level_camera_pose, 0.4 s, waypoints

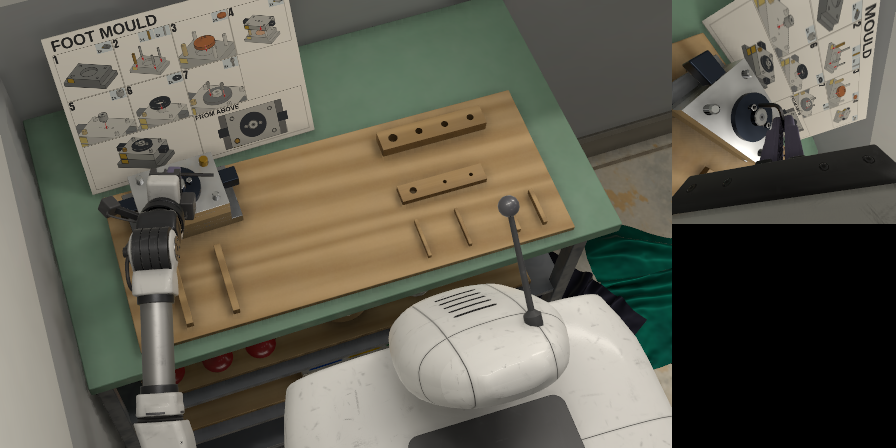R -258 1528 928, 1 49 87, 1 -87 49, 4. Base. Camera 1684, 0 88 48, 100 -1 0
R435882482501549587501413549004 B500500500

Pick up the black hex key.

R436884482501549587500413549000
